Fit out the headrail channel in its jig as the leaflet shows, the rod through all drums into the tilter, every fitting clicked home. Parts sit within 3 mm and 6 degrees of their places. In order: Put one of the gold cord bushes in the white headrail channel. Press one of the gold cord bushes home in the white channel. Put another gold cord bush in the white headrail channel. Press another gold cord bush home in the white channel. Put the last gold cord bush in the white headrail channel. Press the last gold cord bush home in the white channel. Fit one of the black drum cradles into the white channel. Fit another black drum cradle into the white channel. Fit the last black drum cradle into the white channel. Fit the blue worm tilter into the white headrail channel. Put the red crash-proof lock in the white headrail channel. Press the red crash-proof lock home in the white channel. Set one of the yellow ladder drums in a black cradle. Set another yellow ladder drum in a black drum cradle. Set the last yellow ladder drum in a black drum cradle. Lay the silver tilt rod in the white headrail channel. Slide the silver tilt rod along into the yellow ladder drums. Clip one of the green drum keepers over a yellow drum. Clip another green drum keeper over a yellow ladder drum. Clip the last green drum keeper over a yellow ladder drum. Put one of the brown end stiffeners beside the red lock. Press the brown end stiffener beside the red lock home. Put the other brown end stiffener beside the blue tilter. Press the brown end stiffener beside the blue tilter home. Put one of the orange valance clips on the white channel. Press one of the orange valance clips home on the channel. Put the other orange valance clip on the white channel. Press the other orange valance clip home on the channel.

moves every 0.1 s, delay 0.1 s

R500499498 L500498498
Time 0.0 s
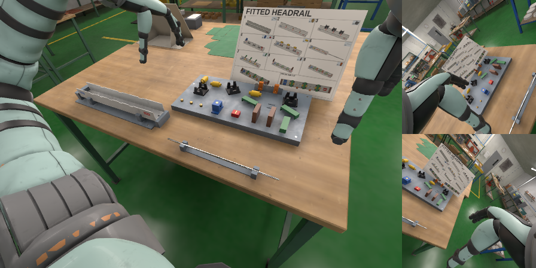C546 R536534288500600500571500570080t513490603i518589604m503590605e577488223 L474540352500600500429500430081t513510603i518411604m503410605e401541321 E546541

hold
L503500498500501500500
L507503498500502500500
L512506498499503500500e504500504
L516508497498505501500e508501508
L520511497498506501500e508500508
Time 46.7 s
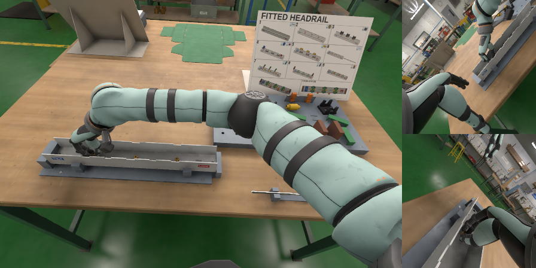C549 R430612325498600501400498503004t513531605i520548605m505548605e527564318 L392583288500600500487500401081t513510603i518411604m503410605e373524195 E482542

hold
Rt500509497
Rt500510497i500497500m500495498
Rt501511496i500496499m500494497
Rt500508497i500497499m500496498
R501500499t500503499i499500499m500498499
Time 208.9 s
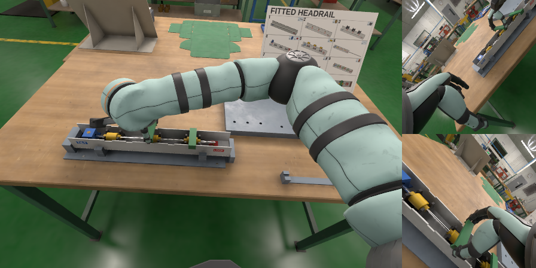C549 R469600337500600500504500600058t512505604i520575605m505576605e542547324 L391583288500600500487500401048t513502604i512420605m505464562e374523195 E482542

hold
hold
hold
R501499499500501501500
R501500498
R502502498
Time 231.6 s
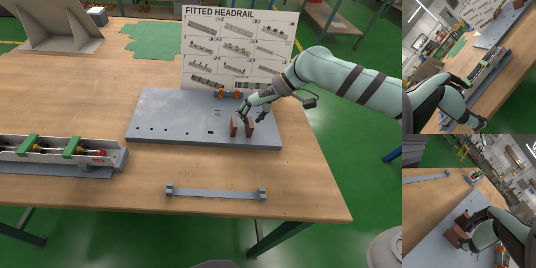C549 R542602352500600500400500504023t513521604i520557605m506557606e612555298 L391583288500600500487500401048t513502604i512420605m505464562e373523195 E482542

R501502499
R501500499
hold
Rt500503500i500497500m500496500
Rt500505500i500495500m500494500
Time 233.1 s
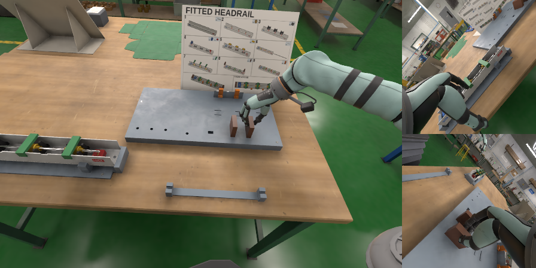C549 R542604352500600500400500504009t513528604i520550605m505549605e612556298 L391583288500600500487500401048t513502604i512420605m505464562e373523195 E482542

Rt501515495
hold
hold
hold
R500487499
R499473499
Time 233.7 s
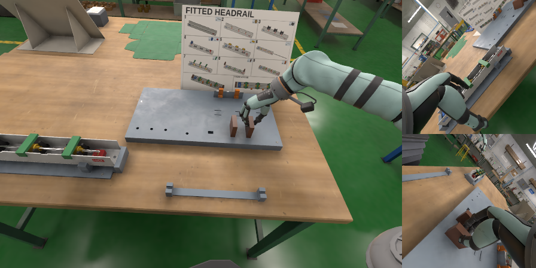C549 R542602352500600500400500504009t513527604i520549605m505549606e612555298 L391583288500600500487500401048t513502604i512420605m505464562e373523195 E482542

R492462497
R482458493
R464468489
R447482484
R439492482
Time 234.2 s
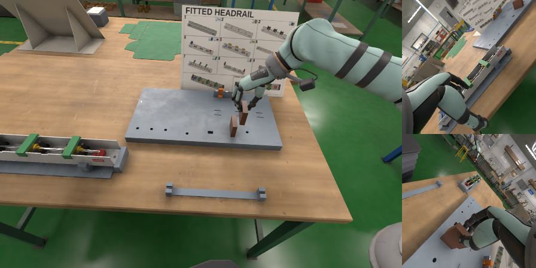C549 R526585348500600500400500504009t513527604i520549605m505549606e606550304 L391583288500600500487500401048t513502604i512420605m505464562e373523195 E482542

R437496482500500500500
R438498481
R438499481
R438499481
R438499481
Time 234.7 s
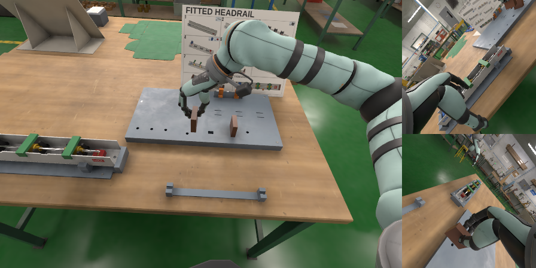C549 R491585338501600500400501504009t513527604i520549605m505549606e583553319 L391583288500600500488500401048t513502604i512420605m505464562e373523195 E482542

R438499481
R438499481
R439499482
R442500483
R449503484
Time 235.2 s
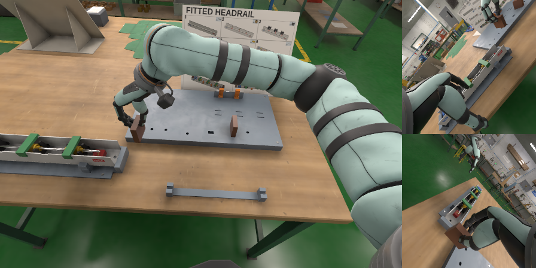C549 R460585329501600500400501503009t513527604i520549605m505549606e558553324 L391583288500600500488500401048t513502604i512420605m505464562e374523194 E482542

R458507487
R474512492
R488516496
R497511498
R501503499
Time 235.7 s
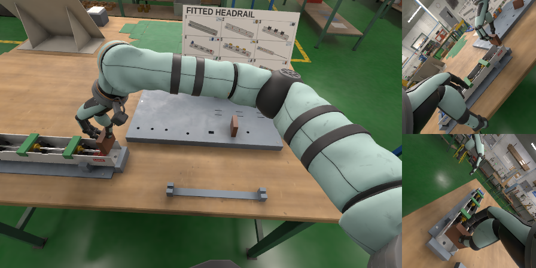C549 R443591324501600500400501504009t513527604i520549605m505548606e539556323 L392583288500600500487500401048t513502604i512420605m505464562e374523195 E482542

hold
hold
R501500500500497500500
R501502501500495499500
R501503501
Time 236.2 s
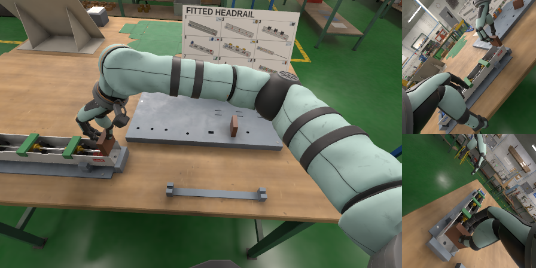C549 R443592324501600500400501500009t513527604i520549605m505548606e539557322 L391583288500600500487500401048t513502604i512420605m505464562e374523195 E482542

R501506500500499500500
R502513499
R502518499t500516495i498491497m501492497
R501517499
R501513499
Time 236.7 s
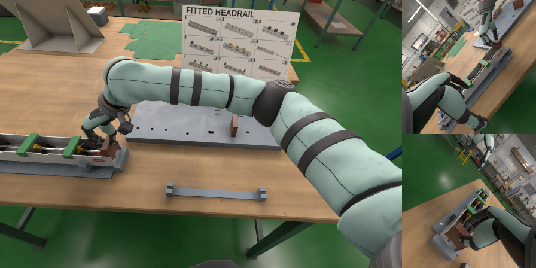C549 R443600324501600500400501499009t512527605i520549605m506549606e539562322 L391583288500600500487500401048t513502604i512420605m505464562e374523195 E482542

R501508499
R502506499
hold
R502501500
hold
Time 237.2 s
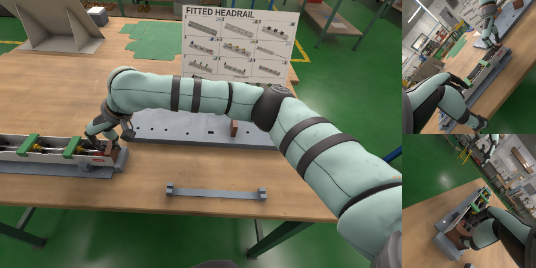C549 R443603325501600500400501499009t512527605i520548605m507549606e539563322 L391583288500600500487500401048t513502604i512420605m505464562e374523195 E482542

Rt502516494i498493497m498493497
Rt502512496i499495498m499495498
R501500500t501504499i500498499m500498499
R502499500t500499500i501500500m501500500
R502499499t500499500i500501500m501501500
Rt499499500i500502500m500502500
